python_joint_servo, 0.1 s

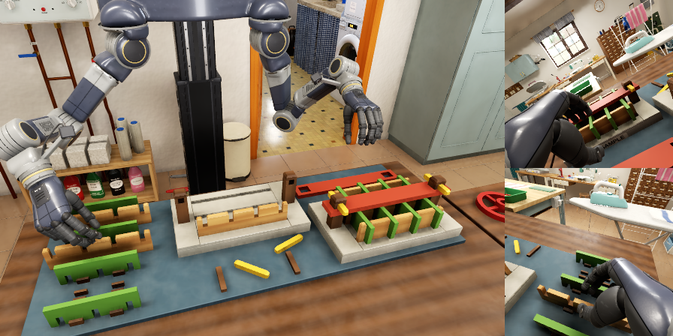R joints 70 51 -60 84 73 -72 6, 534 -319 100, -1 50 -87, 100 1 -1, 22, tips 15 28 125, 24 65 126, 6 66 125, -10 40 66, -21 39 60. L joints 96 20 -52 123 57 -77 -17, 431 344 165, 45 -16 -88, -89 0 -45, 55, tips 15 -12 124, 21 -82 125, 4 -82 125, -12 -82 122, -28 -84 109. Torso joints 578. Base. Camera 1119 -144 596, -80 23 -55, 28 96 1
right.servo_j([1.218, 0.886, -1.039, 1.475, 1.275, -1.263, 0.105])
right.gripper.move(0.022)
right.move_thumb(0.015, 0.028, 0.125)
right.move_index(0.024, 0.065, 0.126)
right.move_middle(0.006, 0.066, 0.125)
right.move_ring(-0.010, 0.040, 0.066)
right.move_little(-0.021, 0.039, 0.060)
left.servo_j([1.668, 0.358, -0.914, 2.150, 0.990, -1.347, -0.300])
left.gripper.move(0.055)
left.move_thumb(0.015, -0.012, 0.124)
left.move_index(0.021, -0.082, 0.125)
left.move_middle(0.004, -0.082, 0.125)
left.move_ring(-0.012, -0.082, 0.122)
left.move_little(-0.028, -0.084, 0.109)
torso.move(0.578)
base.move(0.000, 0.000, 0.000)

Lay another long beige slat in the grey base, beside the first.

right.servo_j([1.219, 0.882, -1.042, 1.471, 1.269, -1.259, 0.100])
right.move_index(0.024, 0.064, 0.126)
left.move_ring(-0.012, -0.083, 0.122)
left.move_little(-0.027, -0.085, 0.109)
